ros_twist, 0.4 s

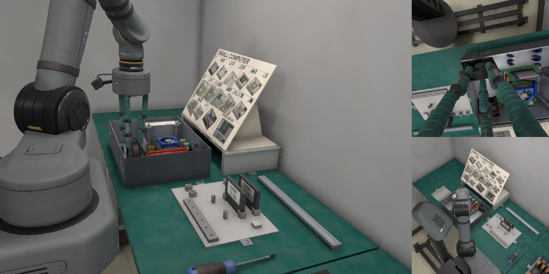R 262 398 132, -3 1 -100, -53 84 2, 37. Base. Camera 103 -518 491, 37 86 -35, 93 -37 5

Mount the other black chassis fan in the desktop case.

twist: {linear: {x: -0.001, y: -0.006, z: 0.000}, angular: {x: 0.00, y: 0.01, z: -0.08}}
gripper: {position: 0.028}
cmd_vel: {linear: {x: 0.000, y: 0.000}, angular: {z: 0.000}}
